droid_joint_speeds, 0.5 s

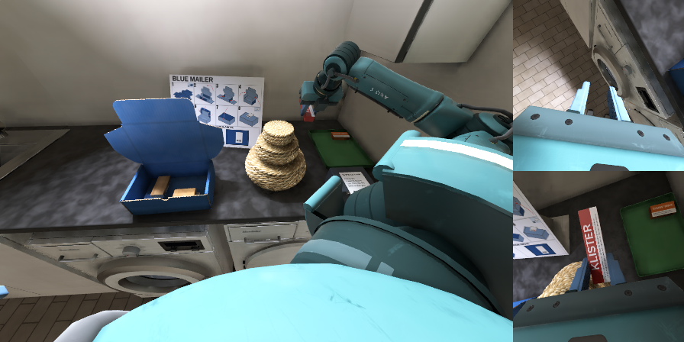R joints 115 103 -98 112 -113 83 -131, 383 -577 217, 45 -33 -83, -66 -75 -5, 29. L joints 76 64 -76 128 -118 85 -111, 443 250 125, 43 4 -90, 10 -99 1, 33. Torso joints 480. Base. Head -43 44. Camera 89 -56 482, 53 -49 -69, -68 -73 0

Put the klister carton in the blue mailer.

[0.06, -0.34, 0.27, -0.05, 0.80, 0.28, 0.16, 0.99, 0.00, 0.00, 0.00, 0.00, 0.00, 0.00, 0.00, 0.70, 0.000, 0.000, 0.000, 0.000, 0.00, 0.00]
